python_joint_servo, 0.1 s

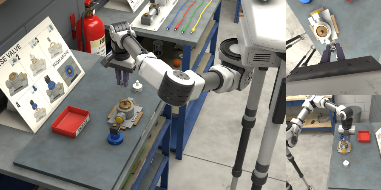R joints -57 109 81 117 -111 -89 -129, 652 -38 1025, -1 0 -100, 92 -40 -1, 18. Torso joints 638. Base. Camera 480 1257 1997, 6 -78 -62, -100 -7 0
arm.servo_j([-0.990, 1.900, 1.408, 2.050, -1.940, -1.561, -2.245])
arm.gripper.move(0.018)
torso.move(0.638)
base.move(0.000, 0.000, 0.000)

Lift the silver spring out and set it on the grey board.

arm.servo_j([-0.859, 1.868, 1.433, 2.003, -1.901, -1.568, -2.325])
arm.gripper.move(0.016)
